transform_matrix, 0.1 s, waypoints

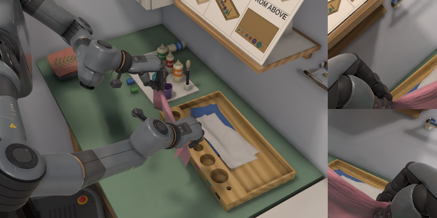R 508 -252 193, 14 35 -93, 96 19 21, 0, tips 16 38 124, 24 51 125, 6 50 125, -13 48 121. L 481 -79 253, 35 4 -94, -93 -8 -35, 0, tips 16 -39 123, 24 -49 124, 6 -49 123, -13 -47 121. Camera 261 -930 991, 19 70 -69, 96 -27 -1
right matrix: -0.253 0.958 0.136 0.508 0.915 0.192 0.354 -0.252 0.313 0.214 -0.925 0.193; gripper: 0.000; thumb: 0.016 0.038 0.124; index: 0.024 0.051 0.125; middle: 0.006 0.050 0.125; ring: -0.013 0.048 0.121
left matrix: 0.088 -0.934 0.346 0.481 -0.996 -0.080 0.037 -0.079 -0.007 -0.348 -0.938 0.253; gripper: 0.000; thumb: 0.016 -0.039 0.123; index: 0.024 -0.049 0.124; middle: 0.006 -0.049 0.123; ring: -0.013 -0.047 0.121

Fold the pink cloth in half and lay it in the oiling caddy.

right matrix: -0.241 0.952 0.187 0.509 0.946 0.187 0.265 -0.250 0.217 0.240 -0.946 0.197; thumb: 0.022 0.076 0.103; index: 0.022 0.028 0.113; middle: 0.006 0.038 0.118
left matrix: 0.063 -0.933 0.354 0.478 -0.998 -0.059 0.023 -0.074 -0.001 -0.354 -0.935 0.239; thumb: 0.023 -0.075 0.104; index: 0.022 -0.029 0.114; middle: 0.006 -0.041 0.119
